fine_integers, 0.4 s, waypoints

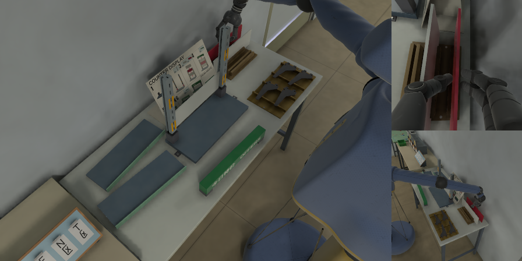R 999 -549 115, 9 42 -90, 100 0 10, 16, tips 0 -20 177, 15 19 178, -15 18 178. Base. Camera 87 741 1399, 38 -43 -81, -76 -65 -1
99855,-54927,11538,-19942,-20416,-5431,1613,0,-2015,17661,1517,1856,17838,-1517,1839,17825,0,0,0

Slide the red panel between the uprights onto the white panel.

99827,-54996,10678,-19969,-20436,-5464,321,0,-1341,17663,1517,1062,17848,-1517,1053,17834,-9,-2,2
